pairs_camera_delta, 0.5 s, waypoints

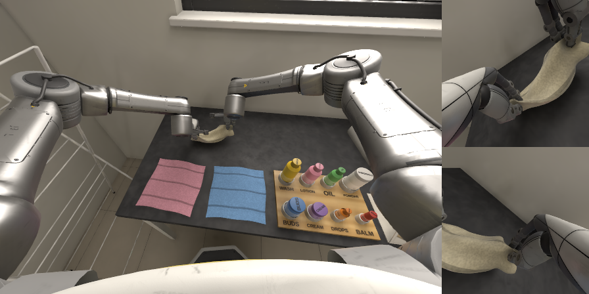R 37 -107 828, 0 61 79, 2 -79 61, 6, tips 17 42 134, 25 64 137, 7 64 136, -12 55 131. L -128 -52 827, 0 56 83, 2 83 -56, 2, tips 18 -45 133, 26 -63 136, 6 -63 135, -11 -57 132. Base. Head -4 52. Camera 693, 0 -61 -79

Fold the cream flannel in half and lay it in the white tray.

R: position x=+15 y=-5 z=-47 rotation rx=-0.3 ry=+0.1 rz=+0.0 grip=-6 thumb thumb_x=+2 thumb_y=+17 thumb_z=-6 index index_x=-2 index_y=-14 index_z=-5 middle middle_x=-1 middle_y=-8 middle_z=-4 ring ring_x=+0 ring_y=+1 ring_z=+0 | L: position x=+17 y=-8 z=-30 rotation rx=-1.5 ry=+0.8 rz=+1.1 grip=-2 thumb thumb_x=+1 thumb_y=-12 thumb_z=-4 index index_x=-3 index_y=+12 index_z=-4 middle middle_x=+0 middle_y=+6 middle_z=-3 ring ring_x=+0 ring_y=+1 ring_z=+0 | base forward=+0 left=+0 turn_left=+0.0
